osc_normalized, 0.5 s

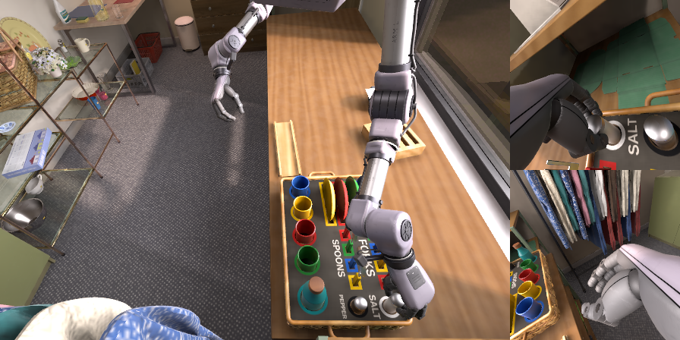R 177 -156 273, 9 72 -69, 96 -25 -14, 26, tips 15 26 125, 22 67 125, 5 67 125, -13 68 122, -33 68 109. L 467 487 124, 0 2 -100, -50 -86 -1, 25, tips 15 -25 124, 22 -64 125, 5 -65 125, -12 -43 56, -28 -40 50. Base. Camera 751 333 851, -51 -39 -77, -52 85 -9

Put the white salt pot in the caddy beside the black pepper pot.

[0.000, 0.000, 0.000, 0.000, 0.000, 0.000, 0.46, 0.000, 0.000, 0.000, 0.000, 0.000, 0.000, 0.000, 0.000, 0.000, 0.000, 0.000, 0.000, 0.000, 0.000, 0.000, 0.003, 0.002, -0.139, 0.000, 0.000, 0.000, 0.78, 0.000, 0.000, 0.000, 0.000, 0.000, 0.000, 0.000, 0.000, 0.000, 0.000, 0.000, 0.000, 0.000, 0.000, 0.000, 0.000, 0.000, 0.000]
